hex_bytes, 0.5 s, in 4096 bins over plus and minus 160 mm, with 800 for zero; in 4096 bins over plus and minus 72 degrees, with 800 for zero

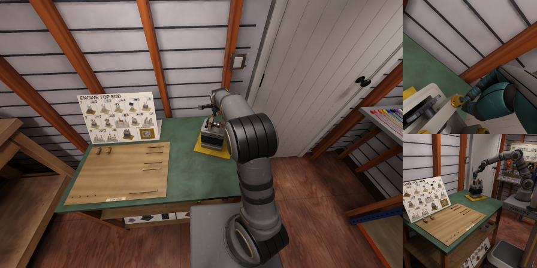R 70 522 581, 1 100 0, 9 0 100, 0, tips 10 40 102, 14 45 104, 5 37 60. Base. Camera 745, 0 76 65, 100 0 0

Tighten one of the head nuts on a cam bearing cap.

8057FF800800800800FEA7C46A38CA7B99228D780380282F800800800
